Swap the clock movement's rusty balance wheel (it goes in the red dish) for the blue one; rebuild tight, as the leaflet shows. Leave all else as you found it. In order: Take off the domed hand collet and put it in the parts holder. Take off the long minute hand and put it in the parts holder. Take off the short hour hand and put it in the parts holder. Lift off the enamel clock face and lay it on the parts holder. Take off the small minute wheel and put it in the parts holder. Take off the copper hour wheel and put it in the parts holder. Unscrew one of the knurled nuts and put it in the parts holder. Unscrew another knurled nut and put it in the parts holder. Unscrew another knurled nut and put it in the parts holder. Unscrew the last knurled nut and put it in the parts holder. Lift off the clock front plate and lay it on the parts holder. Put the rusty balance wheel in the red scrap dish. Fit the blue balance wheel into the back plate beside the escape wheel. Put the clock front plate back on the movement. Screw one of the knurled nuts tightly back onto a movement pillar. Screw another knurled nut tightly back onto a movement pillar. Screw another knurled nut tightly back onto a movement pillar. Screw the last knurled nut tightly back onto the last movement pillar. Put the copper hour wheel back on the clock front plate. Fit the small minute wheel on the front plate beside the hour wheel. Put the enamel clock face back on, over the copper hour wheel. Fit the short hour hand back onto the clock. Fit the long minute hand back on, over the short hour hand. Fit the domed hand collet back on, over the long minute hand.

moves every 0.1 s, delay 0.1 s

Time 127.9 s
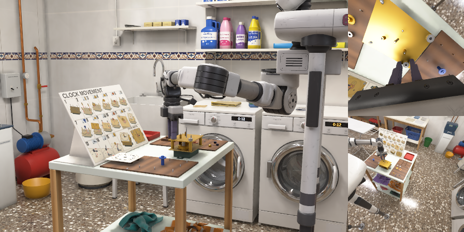C509 R501584632500600501518501402021e529523546

R500500500500562500500e497515499
R500501500500563500500
R501501500500563500500
R500500500500562500500
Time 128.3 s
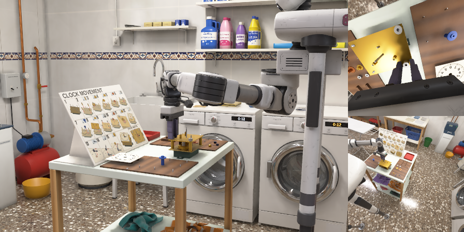C509 R501584632500600501435501424021e528529546

R500500500500562500500
R500500500500562500500e497515501
R500500501500562500500
R500500500500562500500
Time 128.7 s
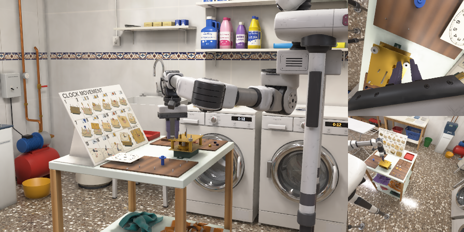C509 R501584632500600501400500501021e527534546

R500500500500562500500
R501500500500562500500
R500500501500562500500
R500500500500562500500
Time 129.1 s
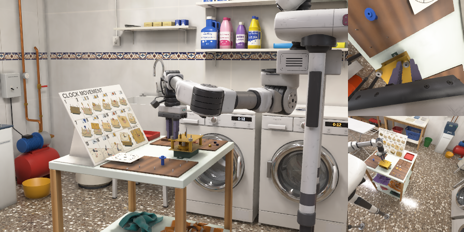C509 R501584632500600501437500578021e527538546

R500500500500562500500
R500501500500563500500e501495499
R500501500500563500500
R500500499500562500500
